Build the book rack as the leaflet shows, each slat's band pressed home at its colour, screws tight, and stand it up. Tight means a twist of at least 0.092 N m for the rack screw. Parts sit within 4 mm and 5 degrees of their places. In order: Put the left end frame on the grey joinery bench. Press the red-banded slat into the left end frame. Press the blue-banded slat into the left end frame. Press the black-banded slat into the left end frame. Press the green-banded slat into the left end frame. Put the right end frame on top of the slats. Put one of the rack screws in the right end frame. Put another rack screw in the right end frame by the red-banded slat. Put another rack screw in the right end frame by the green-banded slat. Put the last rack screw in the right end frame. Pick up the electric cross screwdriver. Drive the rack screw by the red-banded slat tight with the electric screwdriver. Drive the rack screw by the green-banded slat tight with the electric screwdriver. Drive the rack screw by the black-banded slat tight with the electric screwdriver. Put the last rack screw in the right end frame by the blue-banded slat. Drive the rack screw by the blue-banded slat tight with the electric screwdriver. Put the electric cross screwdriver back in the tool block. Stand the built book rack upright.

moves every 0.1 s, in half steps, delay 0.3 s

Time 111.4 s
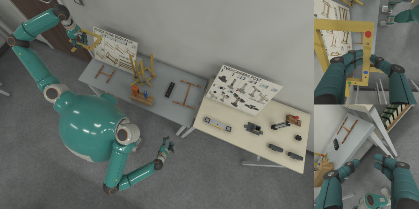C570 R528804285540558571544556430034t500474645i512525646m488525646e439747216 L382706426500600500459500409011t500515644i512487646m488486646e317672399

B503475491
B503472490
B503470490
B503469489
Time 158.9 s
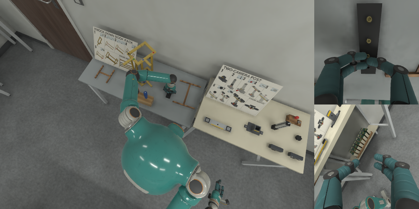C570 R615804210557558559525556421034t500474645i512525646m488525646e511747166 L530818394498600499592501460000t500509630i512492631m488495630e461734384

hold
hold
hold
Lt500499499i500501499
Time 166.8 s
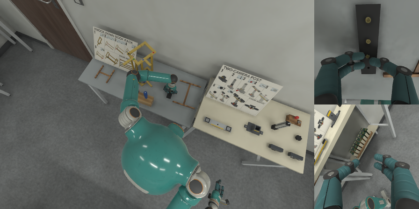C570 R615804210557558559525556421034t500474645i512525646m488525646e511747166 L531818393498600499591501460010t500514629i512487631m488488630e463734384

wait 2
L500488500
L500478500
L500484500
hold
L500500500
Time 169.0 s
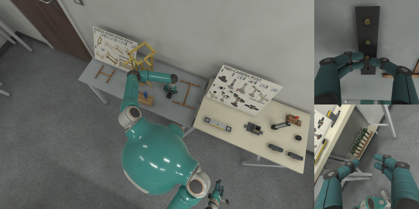C570 R615804210557558559525556421034t500474645i512525646m488525646e511747166 L532818394498600499591501460011t500515629i512486631m488486631e463735384

L500504500
L500500500
hold
hold
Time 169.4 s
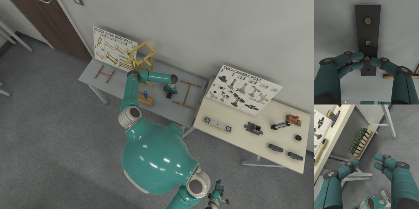C570 R615804210557558559525556421034t500474645i512525646m488525646e511747166 L532819394498600499592501460011t500515629i512486631m488486631e463735384

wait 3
L501496498
L501492496
hold
L500498500
hold
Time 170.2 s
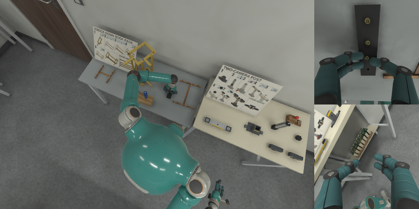C570 R615804210557558559525556421034t500474645i512525646m488525646e511747166 L532818394498600499591501460011t500515629i512486631m488486631e463735384

hold
Lt500494500i500505500m500505500
hold
Li500505500m500505500
Lt500496500i500505500m500505500
Lt500501500i500501500m500505500
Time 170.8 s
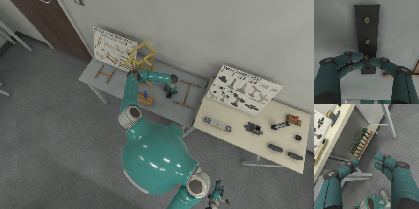C570 R615804210557558559525556421034t500474645i512525646m488525646e511747166 L532818393498600499592501460010t500514629i512487631m488487631e463735384

Lt500500499i500502498m500500499
hold
Lt500498499i500503499m500500499
hold
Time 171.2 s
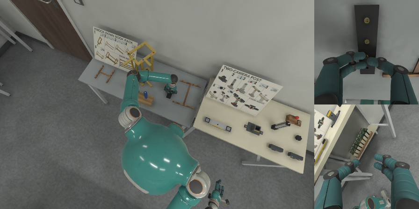C570 R615804210557558559525556421034t500474645i512525646m488525646e511747166 L532817393498600499592501460001t500510630i512490632m488494631e463735384

Lm500501500
hold
hold
L502500501
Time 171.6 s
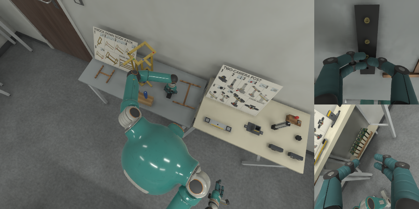C570 R615804210557558559525556421034t500474645i512525646m488525646e511747166 L532818393498600499592501460001t500510630i512490631m488494630e463735384

L503500502
L506500502
hold
hold
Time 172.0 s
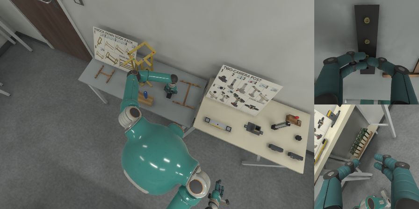C570 R615804210557558559525556421034t500474645i512525646m488525646e511747166 L532818393498600499592501460001t500510630i512490631m488494630e463735384

hold
hold
Lt500499499i500501499
Lt500500499i500501500
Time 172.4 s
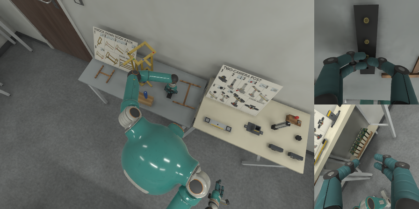C570 R615804210557558559525556421034t500474645i512525646m488525646e511747166 L532818394498600499591501460001t500510630i512490631m488494630e464735384

Lt500502500i500498500m500498500
Lt500503500i500497500m500497500
Lt500505500i500495500m500495500
Lm500494501
Lt500502500
Li500499499
Li500500499
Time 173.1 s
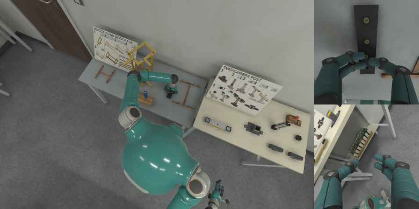C570 R615804210557558559525556421034t500474645i512525646m488525646e511747166 L532818394498600499592501460007t500513630i512488631m488491630e464735384

Lm500499500
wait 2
L500488500
L500480500
L500484500
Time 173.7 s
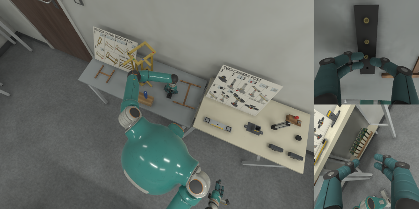C570 R615804210557558559525556421034t500474645i512525646m488525646e511747166 L532818394498600499592501460012t500515630i512486631m488486631e464735384

hold
hold
hold
hold
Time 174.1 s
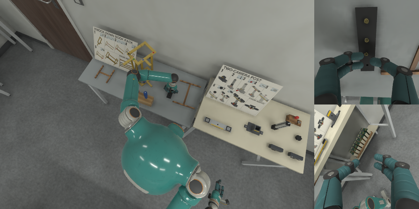C570 R615804210557558559525556421034t500474645i512525646m488525646e511747166 L532815394499600499591501460012t500515630i512486631m488486631e463733384

L499502502
L498506503
L498508503
L499508502499502502500
L500506500
L500506500
